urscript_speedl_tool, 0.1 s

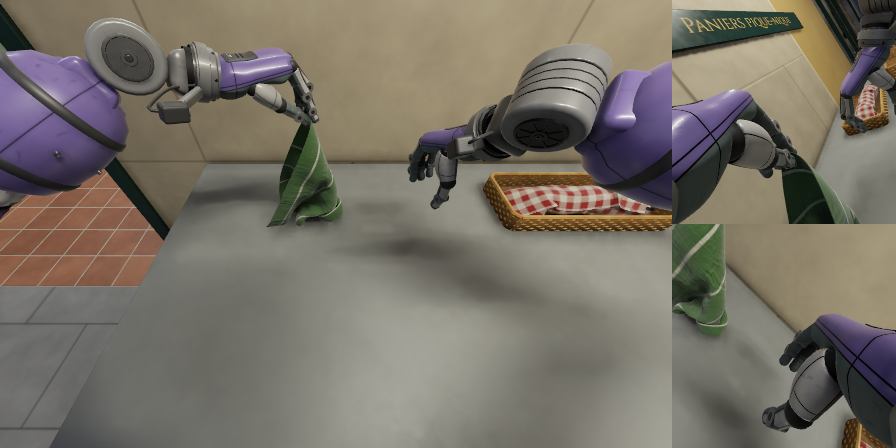R 157 297 345, -1 100 3, -27 -3 96, 55, tips 15 12 124, 21 82 125, 4 82 125, -12 83 122. L -49 199 403, 48 83 27, -72 56 -41, 0, tips 17 -45 125, 22 -56 127, 3 -52 127, -13 -47 122. Base. Head 0 49. Camera 464, 0 75 66, 100 0 0

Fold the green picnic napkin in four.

speedl(in_tool([0.000, 0.000, 0.000, 0.00, 0.00, 0.00]), a=5) # right
rq_move(108) # right
set_thumb([0.000, 0.000, 0.000]) # right
set_index([0.000, 0.000, 0.000]) # right
set_middle([0.000, 0.000, 0.000]) # right
set_ring([0.000, 0.000, 0.000]) # right
speedl(in_tool([0.038, -0.029, -0.095, -0.10, -0.02, -0.09]), a=5) # left
rq_move(255) # left
set_thumb([0.000, 0.000, 0.000]) # left
set_index([0.000, 0.000, 0.000]) # left
set_middle([0.000, 0.000, 0.000]) # left
set_ring([0.000, 0.000, 0.000]) # left
set_base([0.000, 0.000, 0.00])
set_head([0.00, 0.00])
